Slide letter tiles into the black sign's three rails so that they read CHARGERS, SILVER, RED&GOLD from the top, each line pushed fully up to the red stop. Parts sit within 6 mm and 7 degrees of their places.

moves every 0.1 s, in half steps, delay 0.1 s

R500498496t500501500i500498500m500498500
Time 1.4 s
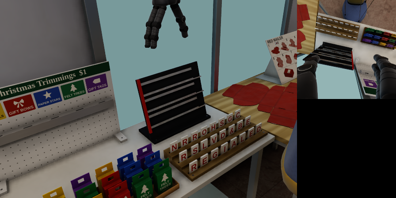C525 R517542469499600500426500433152t500408677i515590678m485590678e619425492

Rt500495497i500497500m500497500
Rt500511504i500479506m500495500
Rt500528509i500478506m500494501
Ri500478505m500493501
Rt500529506i500477503m500493501
Rt500529504i500477502m500493501
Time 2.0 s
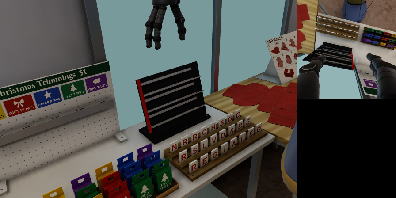C525 R517542469499600500426499433123t500430684i515568684m485583679e619425492

Rt500529502i500477501m500493500
Rt500523500i500478499m500494500
Rt500514498i500481498m500494499
Rt500510497i500486497m500494499
Rt500510496i500490497m500494499
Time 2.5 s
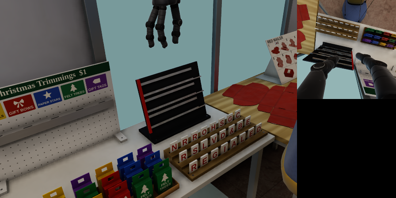C525 R517542469499600500426500433064t500467687i515534685m485572680e619425492

Rt500511495i500492496m500493499
Rt500511494i500493496
Rt500511494i500494497
R500496496i500496498
R500494493
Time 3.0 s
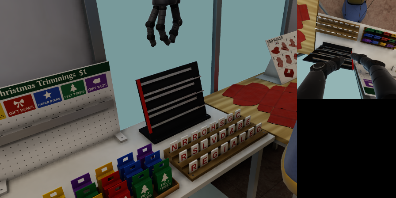C525 R517542469499600500426500433036t500484679i515521679m485563678e619425492

hold
hold
hold
R513512502501496502500
R530528508499492503500
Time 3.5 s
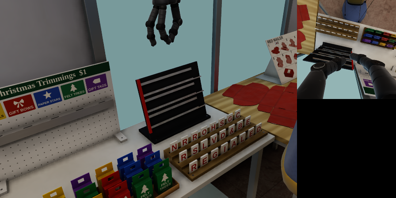C525 R517542468499600500426500433031t500487677i515519678m485563678e619424492

R550544515499490505500
R563556517498486508500e578548531
R568564518498484508500e585554532
R571566519498484508500e590558529
R571568519499482510500e596562526
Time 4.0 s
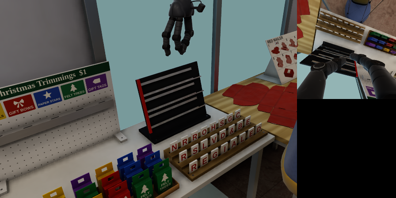C525 R531555474494600498434495425031t500487677i515519678m485563678e636434498

R571568519499482510500e597564520
R572568521498484508500e599566515
R570566522498484508500e597568509
R572566521498482508500e597570504
R570566522498484508500e598568499
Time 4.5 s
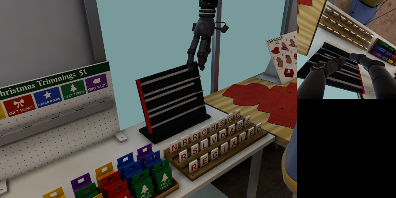C525 R550575480486599495448488415031t500487677i515519678m485563678e662451503

R568564521498484508500e601580495
R567564519498484508500e603596491
R570566522499484510500e602584481
R570566522501484509500
R570566522501484509500
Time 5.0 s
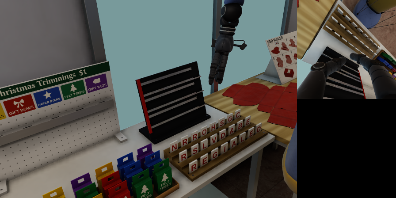C525 R570594487479597489464482409031t500487677i515519678m485563678e689472501

R570566522498484508500
R570566522498484508500
R570568522499484510500
R561564518500484507500
R549562513500486507500e538542478
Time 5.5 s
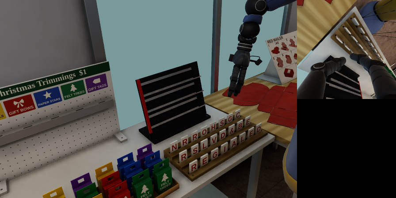C525 R589613494473595484480478404031t500487677i515519678m485563678e710487492

R532552507500492504500e526540485
R518538503e514532492
R506518499e504518495
Re503508498
hold
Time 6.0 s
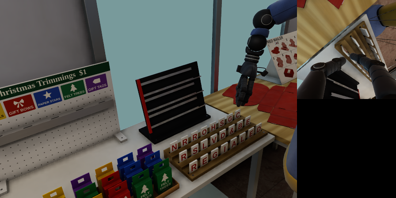C525 R597626497471594481488477404031t500487677i515519678m485563678e716496489

hold
R501498497
hold
hold
hold
R500514500
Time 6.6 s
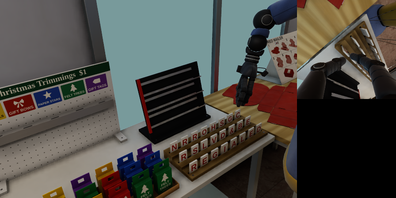C525 R597626497471594482487477403031t500487677i515519678m485563678e716496488

R501534502502500499500
R501540502
R501536502503500501500e496524500
R502528496e500518500
R504518491e498508501
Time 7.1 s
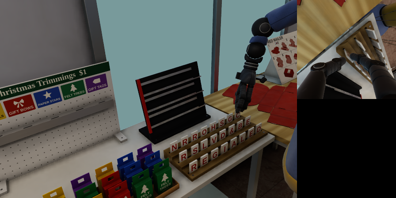C525 R598636498472594482487478403031t500487677i515519678m485563678e713499490

R501504495e500502500
Re502502499
hold
hold
hold
hold
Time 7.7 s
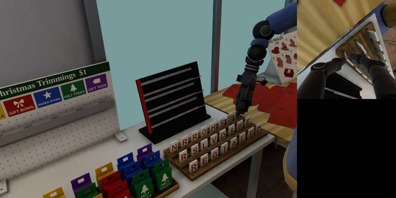C525 R598638497471594483488478403031t500487677i515519678m485563678e713499490

hold
R499496498
hold
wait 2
Rt500505498i500487497
hold
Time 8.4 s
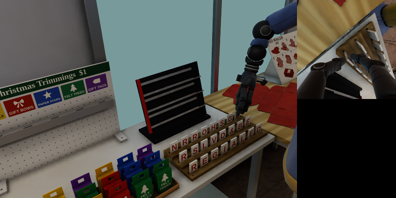C525 R598638497471594483488478403031t500488677i515518678m485563678e713499490

Rt500504498i500490497
Rt500503498i500492497
Rt500505497i500489496
Rt500507496i500485494
Rt500509495i500483492
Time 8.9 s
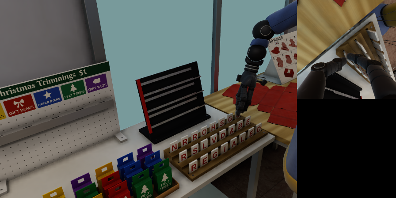C525 R598638497471594483488478403023t500490675i515509677m485563678e713499490

Rt500510495i500482491
Rt500511496
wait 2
R500474496
R499448498
R496424505497502499500
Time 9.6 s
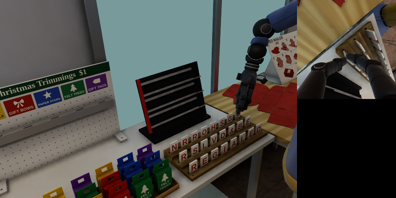C525 R598634497471594483487479403022t500491675i515508676m485563678e714499490

R489408518493502500500
R478406538488502500500
R467412558484502500500
R462420570483502498500e449470532
R461424573483502498500
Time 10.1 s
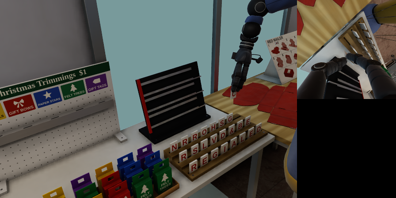C525 R593611507470592474485469406022t500491675i515508676m485563678e714495489

R462426570483502498500
R462426570484502500500
R456430576484504500500
R453446578486504499500e403472540
R449474576486502499500
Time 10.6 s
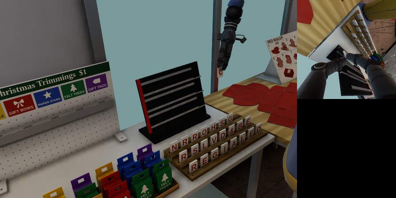C525 R582592528469586460483454413022t500491675i515508676m485563678e698487499

R449496568488502500500
R457510550493502500500
R471512530497502499500
R488506511
hold
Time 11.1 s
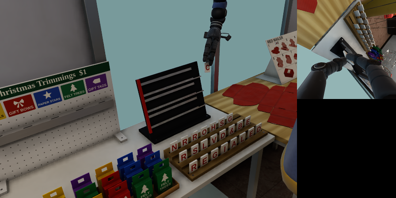C525 R571592543469583453481446418022t500491675i515508676m485563678e675485507

hold
hold
R499498498500500500500
hold
hold
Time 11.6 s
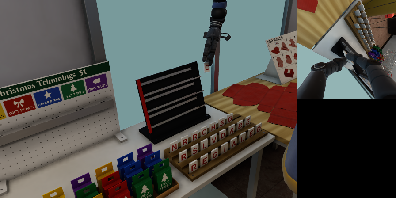C525 R570592543469583453482447417022t500491675i515508676m485563678e674485507

hold
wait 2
R500496496
hold
R501496495
hold
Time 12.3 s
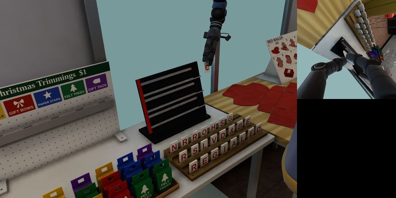C525 R571592543469583454482447417022t500491675i515508676m485563678e674485507

hold
hold
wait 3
R484500488
R469502479500502500500
R464500474
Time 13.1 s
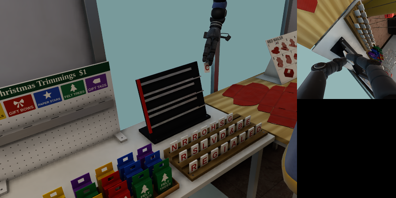C525 R570592542469583454482447417022t500491675i515508676m485563678e674486507

R466496473500502500500
R468494477503506501500e497500502
R475496480504512500500e511502498
R480496481504514500500e520510498
R486498483504514500500
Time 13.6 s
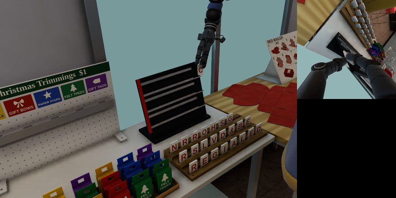C525 R561593537467584457477448418022t500491675i515508676m485563678e674486507

R490496490504510500500
R494500494503506501500
hold
hold
Rt500496502i500511502
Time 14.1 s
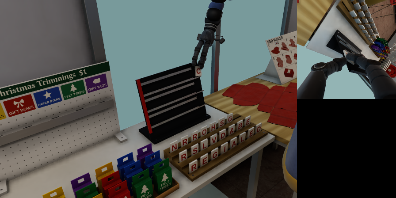C525 R558593535464585461470450418022t500491675i515508676m485563678e677488506

Rt500494503i500511501
Rt500492503i500511500
Ri500512501
Rt500501500i500504501
Rt500504499i500499501
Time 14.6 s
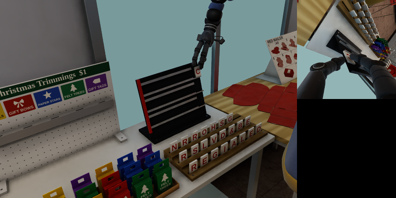C525 R558593535464585461470450419035t500484678i515520677m485563678e678488506

hold
Rt500502499
hold
hold
R508496507
R521492513
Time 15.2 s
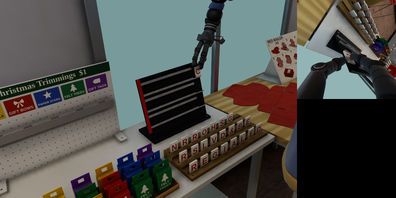C525 R558593535464585461470450419031t500488677i515519678m485563678e678488506

R538480499503498501500
R551470473504496500500
R551470441509494499500
R539480420511492498500
R520508410509492499500e542504481
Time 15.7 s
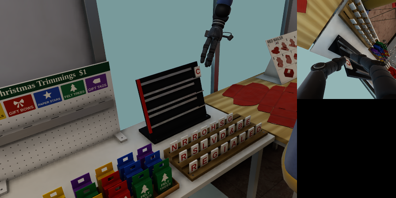C525 R569589531465586464472454416031t500488677i515519678m485563678e690487502

R499536410509492499500
R488552415509494499500
R484556419509494499500
R485558421509492499500
R485558418509492499500
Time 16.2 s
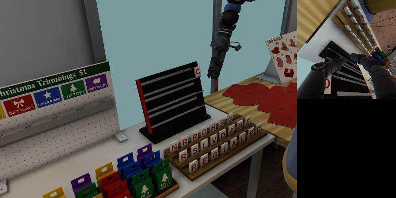C525 R569599508468590471478463410031t500488677i515519678m485563678e697490499

R485558418509494499500e486520508
R484558419510494501500e482518508
R484560419510492501500e476522511
R486560423510492501500e470524515
R488558435509494499500
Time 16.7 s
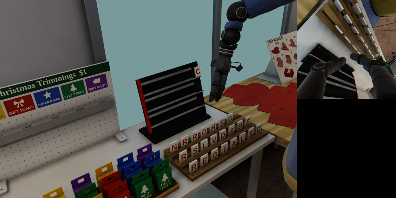C525 R565616487470593477484471405031t500488677i515519678m485563678e691496502

R491554445509496499500
R494546462
R499532482
R500516493
R500504496
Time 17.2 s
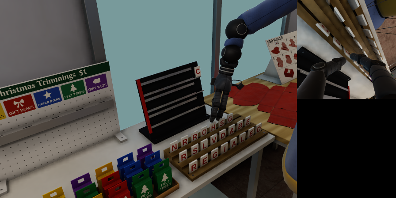C525 R563631475472594481487477404031t500488677i515519678m485563678e683502504

hold
hold
hold
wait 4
R500512500503500501500
R500526500
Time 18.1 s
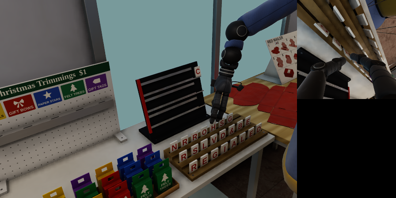C525 R563632475471594481487477404031t500488677i515519678m485563678e683502505

R501526497503500501500
R503518494
R503508494
hold
hold
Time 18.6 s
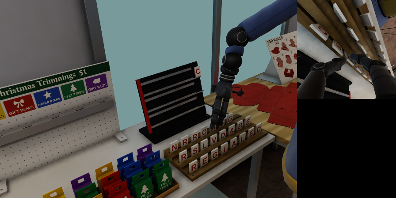C525 R563638475471594483487478403031t500488677i515519678m485563678e682505505

hold
Rt500505498i500487498
hold
hold
Rt500503498i500491497
Rt500505497i500488495
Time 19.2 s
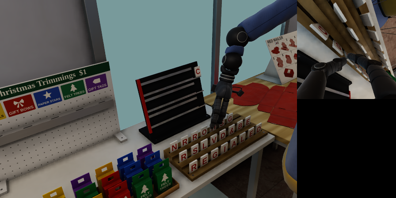C525 R563637475471594483487478403024t500490676i515511677m485563678e682505505

Rt500507495i500484493
R501498497t500508495i500482492
Rt500509495i500482491
Rt500511496i500482491
hold
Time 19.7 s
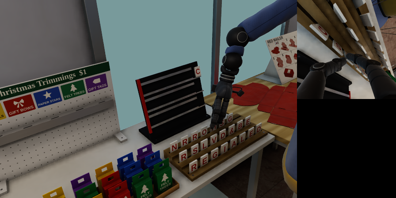C525 R563638475471594483487478403023t500490675i515507676m485563678e682505505

hold
R499478498e502488499
R499454498e512476497
R502432503497500499500e524472493
R506418515e529470490
R510418538493500500500e537468488
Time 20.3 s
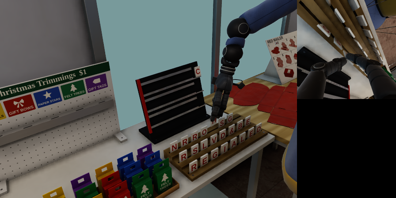C525 R564627476471594482487477403023t500490675i515507676m485563678e685501504

R516430560488502500500e540470486
R520438574487502498500
R522444582487502498500
R522446582488502500500
R522446582488502500500
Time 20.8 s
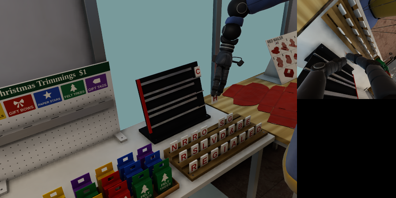C525 R569609495470592473485467407023t500490675i515507676m485563678e694493500

R523446579488502500500
R521448580488502500500
R522446582490502499500e484476505
R519448581489502497500
R510456586487502498500
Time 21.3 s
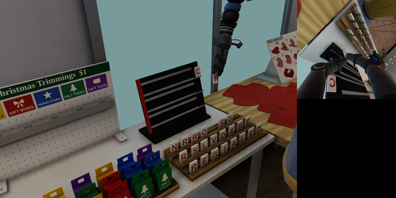C525 R575594518469588463484457411023t500490675i515507676m485563678e696489499

R498468589490502499500
R481488583490502499500
R469506566492502498500
R469514543
R476510526500500500500
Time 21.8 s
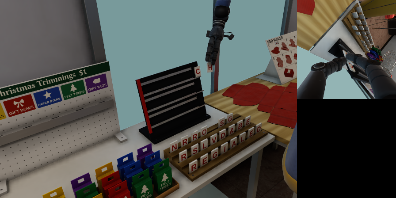C525 R572591539469583454482448417023t500490675i515507676m485563678e680486505

R487504510500500500500
hold
R500498496
hold
R499498498
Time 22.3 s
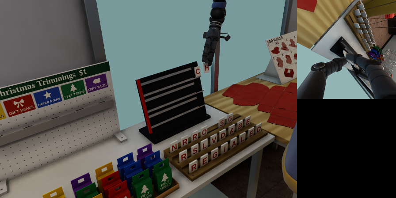C525 R570592542469583454482447417023t500490675i515507676m485563678e674487507

hold
R498498497
R490498490500502500500
R480498486500504500500e493502504
R473498481e487500505
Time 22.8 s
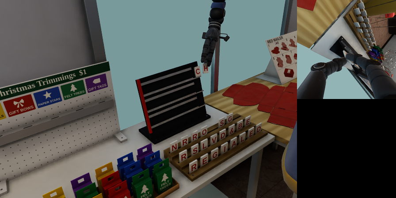C525 R568592541469583454481447417023t500490675i515507676m485563678e674487507

R468496477500502500500
R468496477503506501500
R474496478505512501500
R482496480507514500500
R487496485506514499500
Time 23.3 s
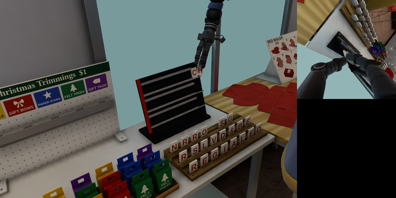C525 R560593537466584459475450417023t500490675i515507676m485563678e675488507

R490498490503510501500
R494500494501506502500
hold
Rt500504499i500498499
Rt500506498i500497498
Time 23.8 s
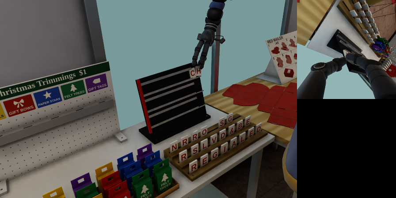C525 R558593535463585463470451418023t500490675i515507676m485563678e679489506

Rt500508497i500495497
Rt500504499i500506498
Rt500500501i500509499
Rt500496502i500509498
Rt500491504i500511500
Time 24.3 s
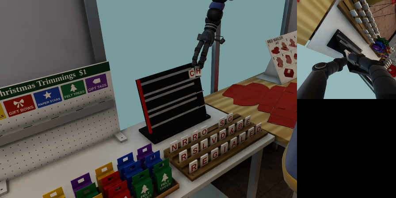C525 R558593535463585463470451418024t500492675i515516675m485563678e679489506

Rt500493502i500506502
Rt500498500i500500503
Rt500502499i500496503
hold
Rt500502499
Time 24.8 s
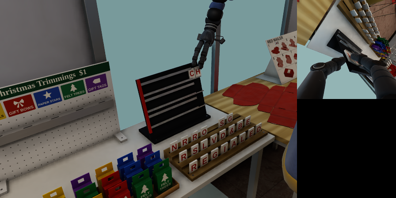C525 R558593535463585463470451418033t500487677i515520678m485563678e679489506

hold
hold
R508494507
R521492513
R539480496502498499500
R554470469504496500500
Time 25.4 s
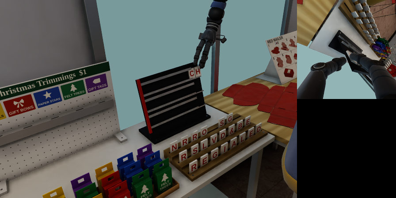C525 R562592537463585463470451418030t500488676i515519678m485563678e680489506

R556468440507496500500e569490472
R547476417506494499500
R528500405506494499500
R516526403506494499500
R508540405506494499500
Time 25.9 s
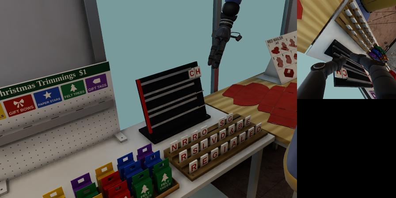C525 R573589518465588467474457413030t500488676i515519678m485563678e698488498

R507546408506494499500
R506546406507494500500
R506546406507494500500e518514492
R506546406507494500500e509512492
R504546407507494500500e507516496
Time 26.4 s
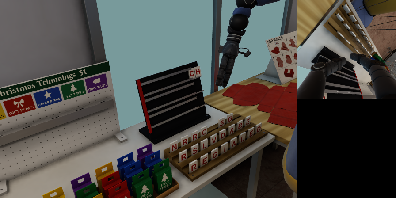C525 R575603493468590472478464409030t500488676i515519678m485563678e705493495

R504546407507494500500e503516498
R506548406506494499500
R506548406506494499500
R505546409507494500500
R506550411507494500500
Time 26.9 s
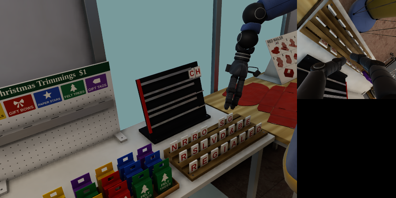C525 R577617469470593477483471406030t500488676i515519678m485563678e703497496

R505556416507496500500
R504560435507496500500e472524511
R502562455506496499500e473526513
R502552476e485526506
R503538489500498500500e498518501
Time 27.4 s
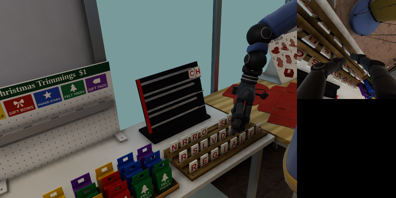C525 R578634452472594481487477404030t500488676i515519678m485563678e695505500

R503520498
R499504498
hold
hold
hold
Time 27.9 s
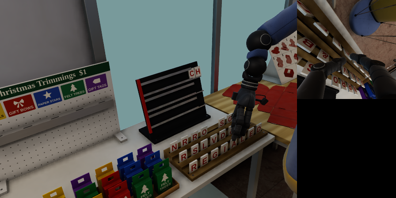C525 R578638451472594481488477403030t500488676i515519678m485563678e693507500

R499512498503500501500
R499528498
R501528497503500501500
R501518497
R501508495
